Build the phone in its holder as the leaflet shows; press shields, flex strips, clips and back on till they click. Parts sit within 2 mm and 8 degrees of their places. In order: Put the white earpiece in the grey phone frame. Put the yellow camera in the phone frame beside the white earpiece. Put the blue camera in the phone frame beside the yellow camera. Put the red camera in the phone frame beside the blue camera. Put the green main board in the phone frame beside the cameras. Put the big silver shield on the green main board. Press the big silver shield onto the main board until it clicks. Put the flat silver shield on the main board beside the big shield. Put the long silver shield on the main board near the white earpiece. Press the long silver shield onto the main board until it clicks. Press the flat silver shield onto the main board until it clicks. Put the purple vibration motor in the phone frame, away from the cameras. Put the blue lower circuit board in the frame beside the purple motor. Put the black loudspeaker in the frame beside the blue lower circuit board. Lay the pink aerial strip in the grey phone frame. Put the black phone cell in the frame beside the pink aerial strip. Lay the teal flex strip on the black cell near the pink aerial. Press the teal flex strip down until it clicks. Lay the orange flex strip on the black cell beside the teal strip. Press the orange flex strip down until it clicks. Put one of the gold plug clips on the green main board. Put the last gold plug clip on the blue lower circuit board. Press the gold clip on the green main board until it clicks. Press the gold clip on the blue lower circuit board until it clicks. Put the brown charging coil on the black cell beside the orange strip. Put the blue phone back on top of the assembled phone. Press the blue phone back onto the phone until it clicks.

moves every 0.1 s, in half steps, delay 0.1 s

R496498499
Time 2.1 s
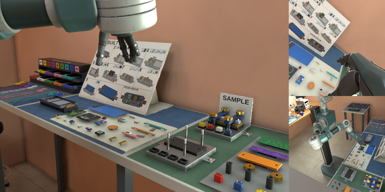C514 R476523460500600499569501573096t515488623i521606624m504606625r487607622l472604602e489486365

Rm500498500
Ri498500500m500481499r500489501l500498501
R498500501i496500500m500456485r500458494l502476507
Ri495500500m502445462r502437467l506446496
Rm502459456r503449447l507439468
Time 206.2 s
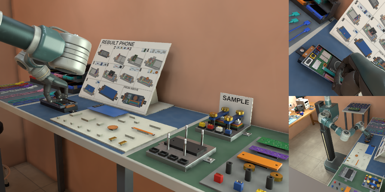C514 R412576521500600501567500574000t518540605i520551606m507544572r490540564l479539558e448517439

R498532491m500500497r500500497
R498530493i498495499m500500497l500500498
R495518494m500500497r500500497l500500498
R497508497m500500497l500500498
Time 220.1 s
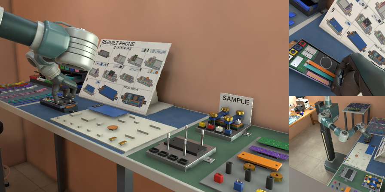C514 R421575516495600496571506570000t518536606i519554608m507545563r490543556l478542550e454513433

Rt500498500i500502500
Rt500497500i500503500
Rt500499500i499504500m500499505r500499502l500499501
Rt500501500m500500506r500498506l501498505
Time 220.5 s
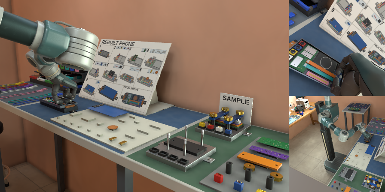C514 R421575516495600496571506570002t518533606i519556608m507545563r490543556l478542550e454513433

Rm500500506r500498504l500498504
R498498499i500501500m500500506r500497504l501499506
R498494499r500498504
R498486499m499499503l501499504
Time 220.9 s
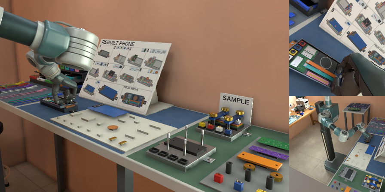C514 R421575516495600496571506570002t518535606i518559608m507544571r490540561l478540556e454513433

R498476499m499500502l500500502
R499472496r500501502
R500476492l500500501
R502482492
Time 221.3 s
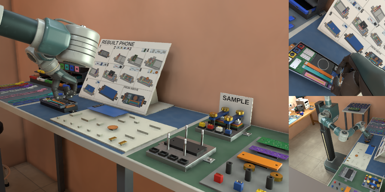C514 R421570515495600496571506570002t518535606i518559608m506544574r490540565l479539559e455511433

hold
hold
hold
hold
R476508518501498496500t500502500i500497500
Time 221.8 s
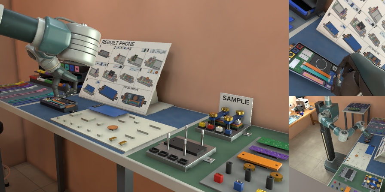C514 R422569515495600496571506570002t518535606i518560608m506544574r490540566l479539560e456510432

R454516534504494495500t500504500i500495500e470508543
R451520538504492493500t500504500i500495500
R464520531504494493500i501495500
R478520516i501495499
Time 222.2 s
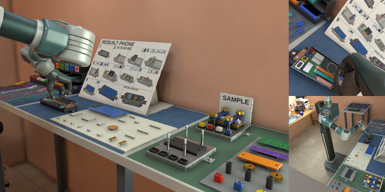C514 R415572521499600498569502573000t518538606i519555608m506543574r490540566l479539560e451511439

R493518504t500502500
R497518497t500503500
R499520496t500504500
R500524494t500501499i500498499
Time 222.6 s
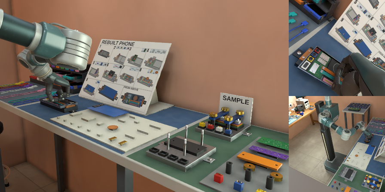C514 R413575522500600499568500573000t518540606i519552607m506544574r490540566l479539560e449514441

R502532492t501503498i501495498m500500498r500500498l500500498
R502540492t501506497i501492497m500500497r500500497l501500497
R501544490i501493498
R501546490m500500497r500500497l501501497
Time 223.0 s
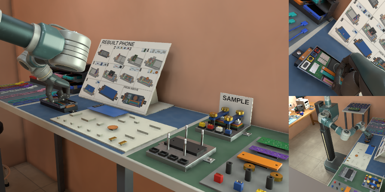C514 R413576523500600501568499573000t518540604i520551605m506544572r490540563l479539558e448515440

R501542490m500500497r500500497
R498528491m501500497l500500498e499506498
R497512495m501500497r500500497l500500498e499496502
R497500497m500500497l500500498e501494502
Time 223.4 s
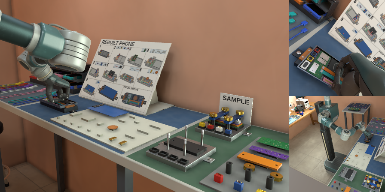C514 R413576522500600500568500573000t518540604i521551605m506544568r491540560l479540555e449515440

R494492498t500506498m500500497r500501497l500501498e501494502
R494486498m500500497l500501498
R496482499t501507497i500494497
R498486499m500501498r499501499l500501499
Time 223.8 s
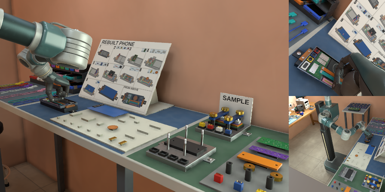C514 R413574522500600499568501573000t518540605i521550607m507544564r491541557l479541552e449513441

Rl500501499
Rt501507496i500493496m500501499r499501499
Rr500502499
hold
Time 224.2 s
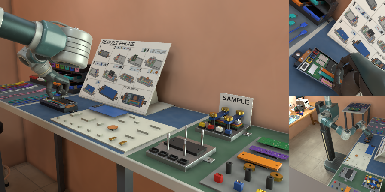C514 R413573522500600499568501573000t518540606i521550607m507545563r490541556l478542551e449512441

Rt500505498i499496498m500501498r500501499l500501499
Rt500501499i499499499m499500500l500500499
Ri499500499m500499503r500499502l501499501
Ri500499499m500499504r500499503l501498503
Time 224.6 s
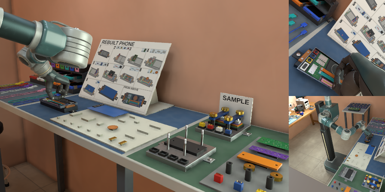C514 R413573522500600499568501573000t517540606i520551607m506545562r490543555l478542550e449512441

Rt500501499m500499504r500499504l501499503
Rl500499502
R502498492i500499499m500500502l500500501
R519488472t500496500i500505500m500500503r500500502l500500502
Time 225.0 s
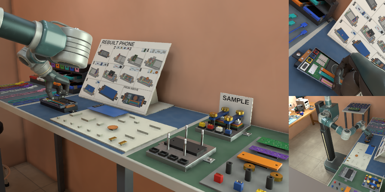C514 R413573522500600499568501573000t517539606i520551607m506544567r490541559l478540554e449512441

R539480447t500490501i499514501m500500506r500499505l501499504
R560482420t500486502i498517501m500500506l500500503e558482417
R570488404m500500505r500499505l500500503e563478396
R577492398500498500500t500494500r500500502l500500502e556478383
